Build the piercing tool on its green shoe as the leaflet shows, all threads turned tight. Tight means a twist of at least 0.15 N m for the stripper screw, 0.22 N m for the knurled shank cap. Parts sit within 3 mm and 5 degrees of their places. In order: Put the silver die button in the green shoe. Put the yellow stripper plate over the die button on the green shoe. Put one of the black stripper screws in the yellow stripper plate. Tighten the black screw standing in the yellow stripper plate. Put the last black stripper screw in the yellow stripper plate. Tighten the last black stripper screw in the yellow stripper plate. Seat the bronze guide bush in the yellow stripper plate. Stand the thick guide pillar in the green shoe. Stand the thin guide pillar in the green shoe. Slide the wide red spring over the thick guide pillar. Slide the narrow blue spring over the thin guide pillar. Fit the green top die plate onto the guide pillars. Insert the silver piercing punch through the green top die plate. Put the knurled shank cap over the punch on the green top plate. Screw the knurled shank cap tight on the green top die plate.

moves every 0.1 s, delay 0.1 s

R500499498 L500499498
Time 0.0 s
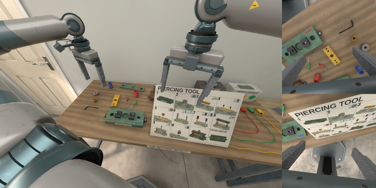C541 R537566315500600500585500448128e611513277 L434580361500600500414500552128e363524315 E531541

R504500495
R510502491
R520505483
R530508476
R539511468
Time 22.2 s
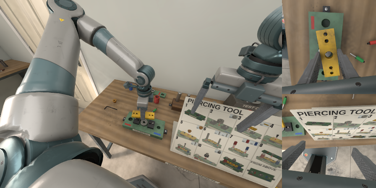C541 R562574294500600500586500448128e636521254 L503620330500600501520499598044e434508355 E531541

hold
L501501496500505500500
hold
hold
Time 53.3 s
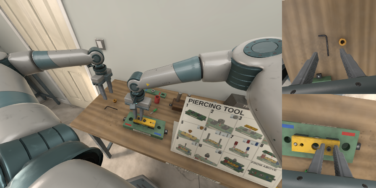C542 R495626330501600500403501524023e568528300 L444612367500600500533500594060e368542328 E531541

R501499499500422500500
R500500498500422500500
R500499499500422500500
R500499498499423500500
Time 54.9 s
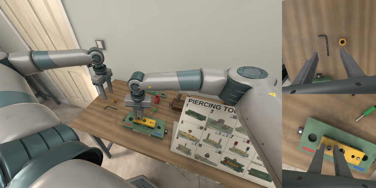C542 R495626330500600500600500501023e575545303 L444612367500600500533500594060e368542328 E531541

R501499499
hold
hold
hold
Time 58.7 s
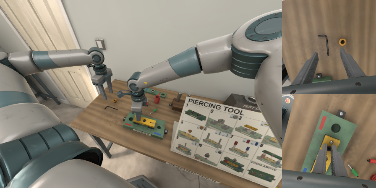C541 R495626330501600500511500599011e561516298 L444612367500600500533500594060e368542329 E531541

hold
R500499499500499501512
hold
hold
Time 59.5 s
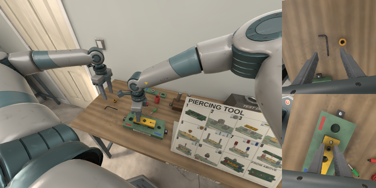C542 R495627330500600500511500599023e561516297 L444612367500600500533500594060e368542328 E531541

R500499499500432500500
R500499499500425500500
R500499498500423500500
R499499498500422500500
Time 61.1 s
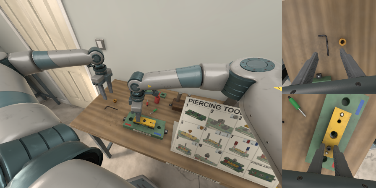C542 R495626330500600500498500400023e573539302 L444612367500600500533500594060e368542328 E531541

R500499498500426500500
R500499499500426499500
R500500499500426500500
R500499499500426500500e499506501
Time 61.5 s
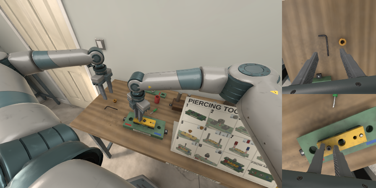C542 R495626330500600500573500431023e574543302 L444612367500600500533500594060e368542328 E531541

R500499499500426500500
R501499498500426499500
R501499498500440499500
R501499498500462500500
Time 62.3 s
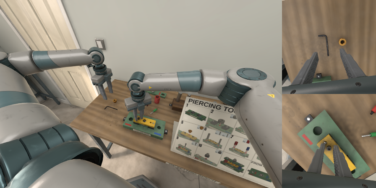C542 R495626330500600500592500540023e575546303 L444612367500600500533500594060e368542328 E531541

R500499499500500500477
hold
hold
R500499498
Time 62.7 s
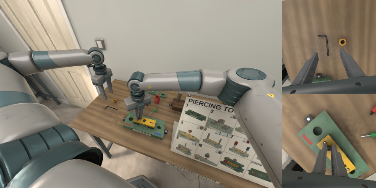C542 R495626330500600500592500540012e575546303 L444612367500600500533500594060e368542328 E531541

R500499498500506500500
R500499498500526500500
R500499498500548500500
R500500498500565500500
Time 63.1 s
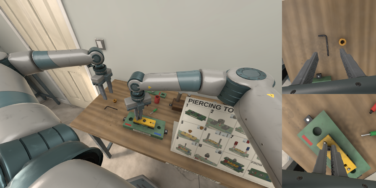C542 R495626330500600500594500533011e574545303 L444612367500600500533500594060e368542328 E531541

R500500498500572500500
R500500498501574500500
R500500498501574500500
R500500498501574500500e494490500
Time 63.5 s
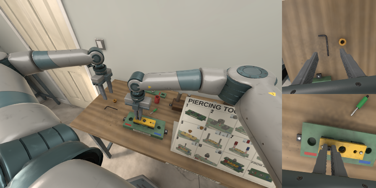C542 R495626330500600500591500459011e574544303 L444612367500600500533500594060e368542328 E531541

R500500499500574500500
R500500499500575500500
R500500499500575500500
R500500499501575500500
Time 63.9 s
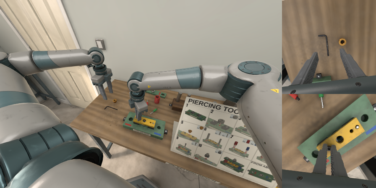C541 R495626330501600500532500405011e573540302 L444612367500600500533500594060e368542328 E531541

R500500499501575500500
R500500499501575500500
R500500499501574500500e493488499
R500500499501575500500
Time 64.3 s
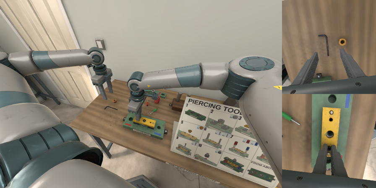C541 R495626330501600500450500413011e572537302 L444612367500600500533500594060e368542328 E531541

R500500499501576500500
R500500499501577500500
R500500499501578500500
R500500499501578500500e489481497
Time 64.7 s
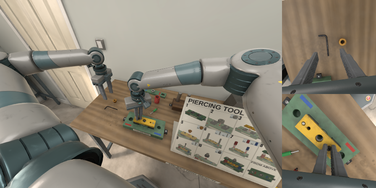C541 R495626330500600499402500480011e570532301 L444612367500600500533500594060e368542329 E531541

R500500499501578500500
R500501499501578500500
R500501499501579499500
R501501499500568499500
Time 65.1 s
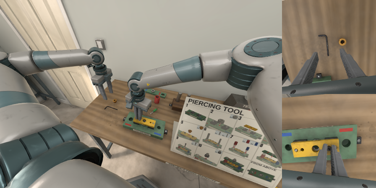C541 R495627330500600500422500562011e567526300 L444612367500600500533500594060e368542329 E531541

R501501499500545500500
R501501499500523500500
hold
hold
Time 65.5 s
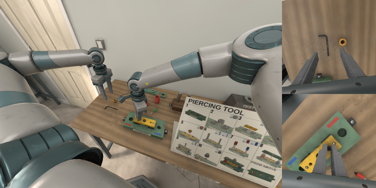C541 R495627331500600500469500595011e565521299 L444612367500600500533500594060e368542329 E531541

hold
hold
Re492495499
Re487486496
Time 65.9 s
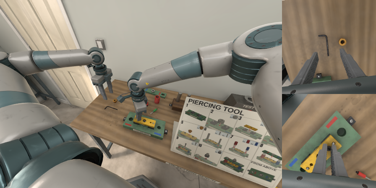C541 R495627330500600500471500596011e565521299 L444612367500600500533500594060e368542329 E531541

Re482481494
hold
hold
hold
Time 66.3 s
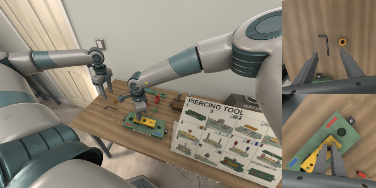C541 R495626331500600500472500596011e561515297 L444612367500600500533500594060e368542329 E531541

hold
hold
R501501499500500500521
hold
hold
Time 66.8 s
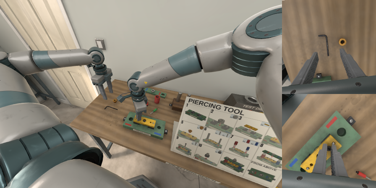C541 R495626330500600500472500596016e560515297 L444612367500600500533500594060e368542329 E531541

hold
R500498499
R501489498501499500500
R504478500501498500500
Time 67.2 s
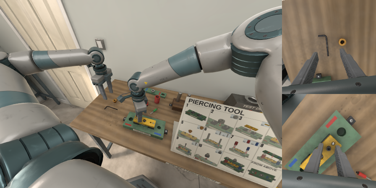C542 R495627330500600500472500596032e560515297 L444612367500600500533500594060e368542328 E531541

R515468509501491500500
R528464519500483500500
R542465529500475500500
R550469535499470500500
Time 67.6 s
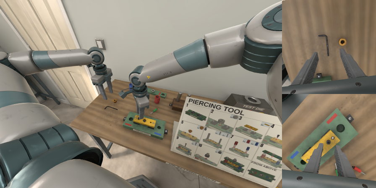C541 R499619333500600501464500593032e565512295 L444612367500600500533500594060e368542329 E531541

R556473536500467500500
R559476535500466499500
R562479532500465499500
R564482529500464499500
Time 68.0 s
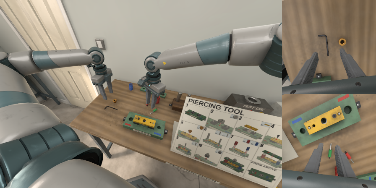C542 R516609344500600500435500576032e579515293 L444612367500600500533500594060e368542328 E531541

R567486525500464500500
R570490521501465500500
R572494516501465500500
R572498511500465500500
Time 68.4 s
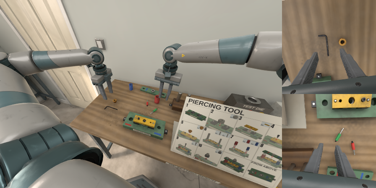C542 R537605354500600500410500544032e592519291 L444612367500600500533500594060e367542328 E531541

R572501506500465499500
R573505502500465499500
R573509496500465499500e540515480
R572512492500465500500
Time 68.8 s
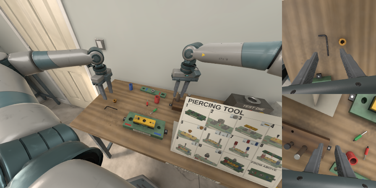C542 R560605357500600500400500507032e606525285 L443612367500600500533500594060e367542328 E531541

R571515487500465500500
R570517484500465500500
R567519481500466500500
R563519479500468500500
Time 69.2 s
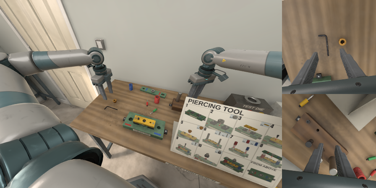C542 R583610354500600500405500468032e620530277 L443612367500600500533500594060e367543328 E531541

R552516481500473500500
R540513485500479499500
R524507491500487499500
hold
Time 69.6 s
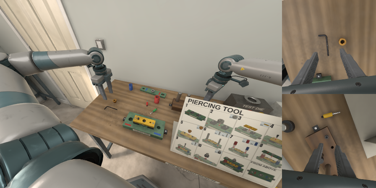C541 R601615348500600500421500439032e630536268 L443612367500600500533500594060e367543328 E531541

hold
hold
hold
R501508498
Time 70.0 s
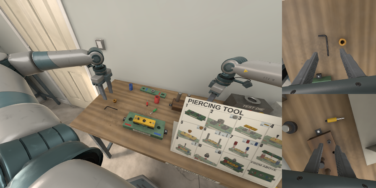C542 R604616347501600500424500435032e632537267 L443612367500600500533500594060e367543328 E531541

R501517497
R501528497500500501500
R501532497e501516502
R501531498
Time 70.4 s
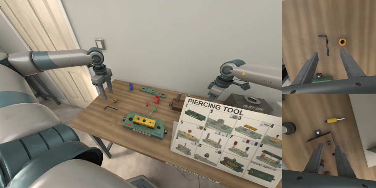C541 R604621347500600500424500435032e632539267 L443612367500600500533500594060e367543328 E531541

R500525498
R499515499
hold
hold
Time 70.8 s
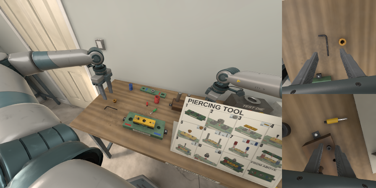C541 R604630347500600500424500435032e632543268 L443612367500600500533500594060e367543328 E531541

hold
hold
R501499499501500500468
hold
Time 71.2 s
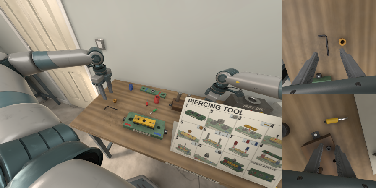C541 R604630347500600500424500435027e632544268 L443612367500600500533500594060e367543328 E531541

hold
hold
R500493498
R500483498
R500468498
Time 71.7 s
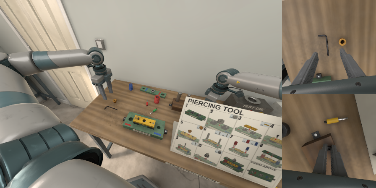C541 R604630347500600500424500435010e632544268 L443612367500600500533500594060e367543328 E531541

R500452499
R494443504499494500500
R485441514500484500500
R471447522499472500500
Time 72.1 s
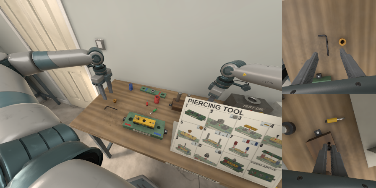C541 R604618347500600501425500434010e632537267 L443612367500600500533500594060e367543328 E531541

R458456527500462500500
R447465523500456500500
R439473515501452500500
R434481505501452500500e468491524
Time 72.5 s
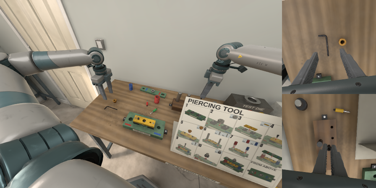C542 R593602355500600500453500412010e622531275 L443612367500600500533500594060e367543328 E531541

R431487496500453500500
R430492489500455500500
R430496485500456500500
R431498482500457500500
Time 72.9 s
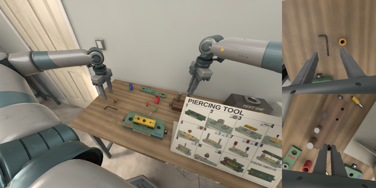C541 R571597356500600500505500400010e613528282 L443612367500600500533500594060e367542328 E531541

R431499481500458500500
R431500480500458501500
R432501479500457501500
R433505477500456501500
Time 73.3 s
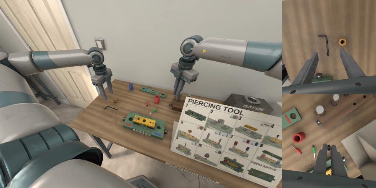C542 R548597351501600500551500414010e605528287 L443612367500600500533500594060e367542328 E531541

R436510472500454500500
R441518467500452500500e473511516
R448526461500450500500
R458534457500451500500
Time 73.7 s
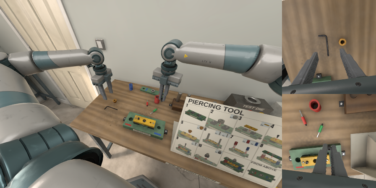C542 R527600343500600501587500450010e596530293 L443612367500600500533500594060e367542328 E531541

R468538455499454500500
R479537459499461500500
R486531466499470501500
R492522477500480501500
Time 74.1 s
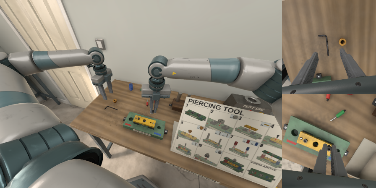C542 R515612330501600501600499501010e593537296 L444612367500600500533500594060e368542328 E531541

R497511487
R499504494500496500500
R500500497
hold
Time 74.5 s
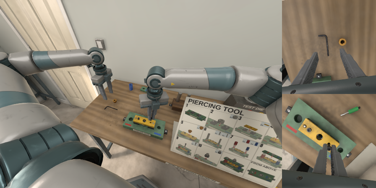C542 R513617324500600501598500518010e593541296 L444612367500600500533500594060e367542328 E531541

hold
R501506498
R501513498
R501516498
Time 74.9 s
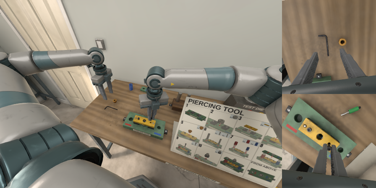C542 R513618324500600500598500518010e593541296 L444612367500600500533500594060e368542328 E531541

R501515498
R501513498
R501513498
R501509499
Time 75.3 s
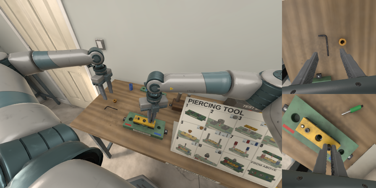C542 R513623324500600500598500518010e593545297 L444612367500600500533500594060e367542328 E531541

R500505499
hold
hold
R501501499500523500500
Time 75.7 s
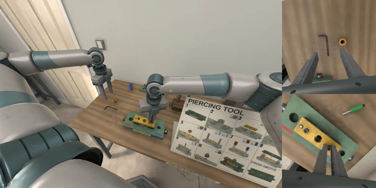C541 R513625324500600500598500518010e593546297 L444612367500600500533500594060e368542329 E531541

R501501499500546500500e499496500
R501501499500565500500
R501501499500572500500
R501501499500573500500
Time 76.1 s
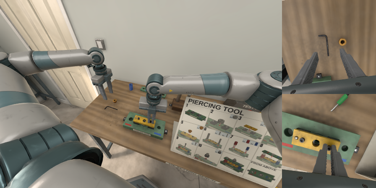C541 R513625324500600500596500471010e593545297 L444612367500600500533500594060e368542329 E531541

R501501499500574500500
R501501499500574500500e498494500
R501501499500574500500
R501501499500574500500
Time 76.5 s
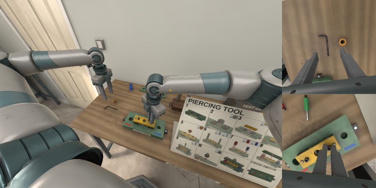C541 R513625324500600500544500410010e592543297 L444612367500600500533500594060e368542329 E531541

R501501499500574500500
R501501499500575500500
R501500499500575500500e496490500
R501500499500575500500
